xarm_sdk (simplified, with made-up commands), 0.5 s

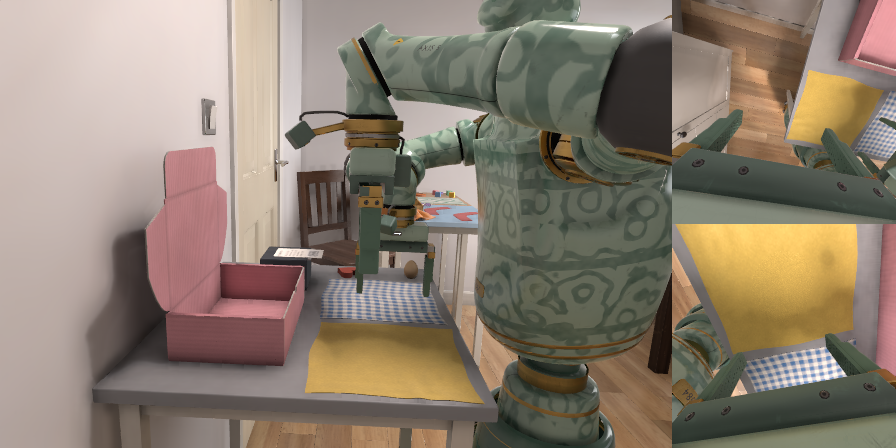R 323 42 89, 0 1 -100, 100 -2 0, 110. L 381 317 230, 0 0 -100, 0 -100 0, 110. Base. Camera 397 860 369, 4 -98 -20, -100 -5 2
right.set_servo_cartesian([323.4, 41.5, 88.6, 179.9, -0.5, 88.6])
right.set_gripper_position(850)
left.set_servo_cartesian([380.6, 316.7, 230.4, 179.8, 0.0, 0.1])
left.set_gripper_position(850)
base.move(0.0, 0.0, 0.0)

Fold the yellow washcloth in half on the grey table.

right.set_servo_cartesian([324.1, 41.9, 80.5, 179.9, -0.5, 88.6])
right.set_gripper_position(726)
left.set_servo_cartesian([370.6, 300.2, 193.0, 179.8, 0.0, -19.0])
left.set_gripper_position(726)
base.move(0.1, -0.1, 0.0)
